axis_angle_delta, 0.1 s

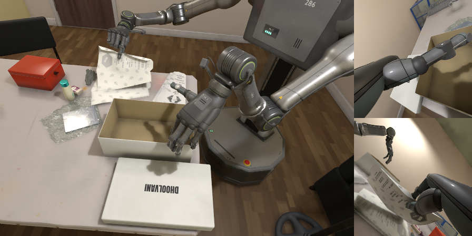R 650 -486 844, 58 45 -68, 37 59 71, 0, tips 24 48 148, 24 66 151, 7 53 76, -12 51 67, -26 50 61. L 703 82 877, 0 0 -100, -100 0 0, 82, tips 146 -24 50, 25 -124 148, 5 -124 149, -15 -125 145, -32 -83 130. Camera 997 336 1367, -46 -49 -74, -78 62 7

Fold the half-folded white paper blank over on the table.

right position: 2.4 3.0 0.2; rotation: -0.28 0.06 0.96 1.6; thumb: 0.0 0.1 0.0; index: 0.1 0.3 0.1; middle: 0.0 0.0 -0.1; ring: 0.0 0.0 0.0; little: 0.0 0.0 0.0
left position: 0.0 0.0 0.0; rotation: -0.85 -0.49 0.18 0.1; gripper: 8.3; thumb: 0.0 0.0 0.0; little: 0.2 0.0 0.0
